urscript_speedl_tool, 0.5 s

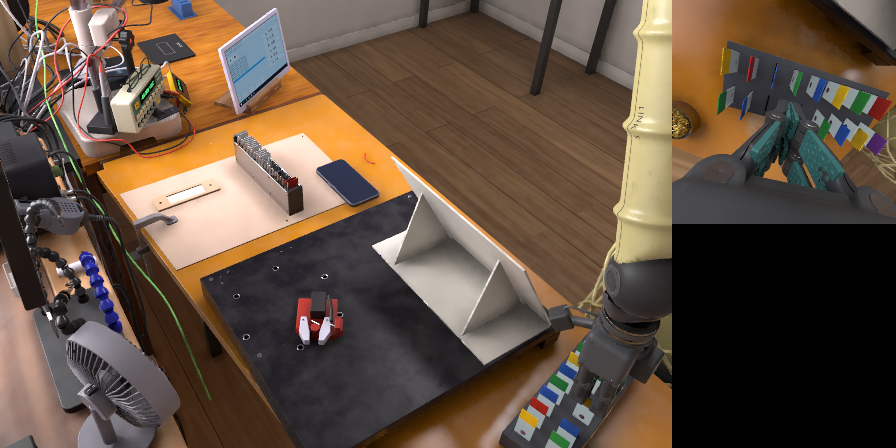R 341 735 469, 0 100 0, 71 0 71, 0. Base. Camera 824, 0 67 74, 100 1 0

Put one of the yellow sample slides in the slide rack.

speedl(in_tool([-0.001, -0.002, -0.030, 0.00, 0.00, 0.00]), a=5)
rq_move(255)
set_base([0.000, 0.000, 0.000])
